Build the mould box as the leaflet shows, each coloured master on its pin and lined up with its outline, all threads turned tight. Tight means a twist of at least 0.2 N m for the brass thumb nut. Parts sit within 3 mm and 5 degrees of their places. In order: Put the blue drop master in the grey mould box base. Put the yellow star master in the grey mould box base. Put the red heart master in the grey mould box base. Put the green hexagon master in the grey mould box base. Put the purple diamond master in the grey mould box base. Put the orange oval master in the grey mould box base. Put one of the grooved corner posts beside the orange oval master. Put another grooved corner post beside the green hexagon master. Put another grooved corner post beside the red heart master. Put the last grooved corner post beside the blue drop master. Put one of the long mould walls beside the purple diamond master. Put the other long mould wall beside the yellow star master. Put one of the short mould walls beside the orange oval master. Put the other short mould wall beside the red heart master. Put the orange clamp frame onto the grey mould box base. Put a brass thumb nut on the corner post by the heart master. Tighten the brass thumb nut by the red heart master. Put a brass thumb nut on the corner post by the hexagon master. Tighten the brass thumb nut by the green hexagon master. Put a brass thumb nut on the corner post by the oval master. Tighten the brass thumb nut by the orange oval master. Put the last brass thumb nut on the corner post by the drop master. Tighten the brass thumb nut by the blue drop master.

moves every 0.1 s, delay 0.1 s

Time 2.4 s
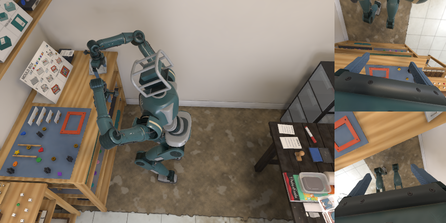C554 R387779537501600501520499598110e449738575 L411774452501600500480500402110e433738384

hold
R500498500 L500498500
R500493500e500493500 L500493500e500493500
R500486500e500485500 L500486500e500485500
R500479500e500480500 L500479500e500480500
R500475500e500479499 L500475500e500478501
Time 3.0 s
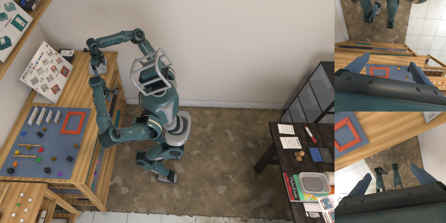C554 R387775537501600501520499598110e449735575 L411769452501600500480500402110e433735384

R500476500e500479499 L500476500e500478501
R500479500e500479500 L500479500e500480500
R500479500e500479500 L500479500e500480500
R500480500e500479500 L500480500e500480500
R500481500e500480500 L500481500e500480500
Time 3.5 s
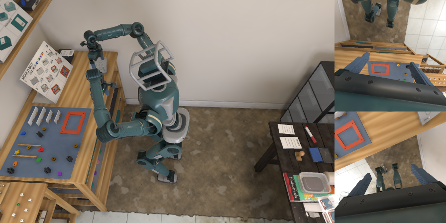C554 R387762537501600501520499598110e449723575 L410756452501600500480500402110e433723384

R500481500e500480500 L500481500e500480500
R500481500e500480500 L500481500e500480500
R500480500e500480500 L500480500e500480500
R500481500e500481501 L500481500e500480500
R500485500e500481502 L500485500e500481499
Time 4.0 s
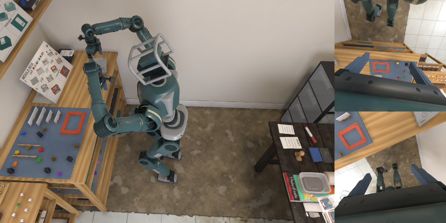C554 R387751537501600501520499598110e449712575 L410745452501600500480500402110e433712384

R500492500e500487502 L500492500e500487498
hold
hold
hold
hold
